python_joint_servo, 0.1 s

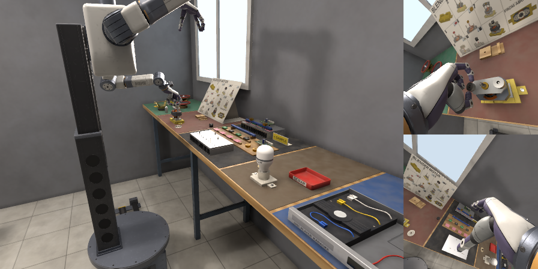R joints 117 13 -78 104 -97 102 -90, 449 47 1373, 0 0 -100, 100 0 0, 96, tips 15 -12 123, 21 106 124, 4 106 125, -13 107 122, -28 104 102. L joints -14 43 -6 118 10 -69 49, 432 376 909, 0 4 -100, -92 -38 -1, 8, tips 7 -31 106, 29 -64 107, 7 -44 69, -10 -41 63, -21 -40 56. Torso joints 846. Camera -48 -1210 1237, 38 87 -31, 91 -40 -3
right.servo_j([2.050, 0.224, -1.361, 1.823, -1.688, 1.776, -1.572])
right.gripper.move(0.096)
right.move_thumb(0.015, -0.012, 0.123)
right.move_index(0.021, 0.106, 0.124)
right.move_middle(0.004, 0.106, 0.125)
right.move_ring(-0.013, 0.107, 0.122)
right.move_little(-0.028, 0.104, 0.102)
left.servo_j([-0.240, 0.744, -0.102, 2.060, 0.177, -1.207, 0.855])
left.gripper.move(0.008)
left.move_thumb(0.007, -0.031, 0.106)
left.move_index(0.029, -0.064, 0.107)
left.move_middle(0.007, -0.044, 0.069)
left.move_ring(-0.010, -0.041, 0.063)
left.move_little(-0.021, -0.040, 0.056)
torso.move(0.846)

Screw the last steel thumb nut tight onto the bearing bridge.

left.gripper.move(0.012)
left.move_thumb(0.018, -0.028, 0.106)
left.move_index(0.018, -0.067, 0.107)
left.move_little(-0.021, -0.041, 0.056)
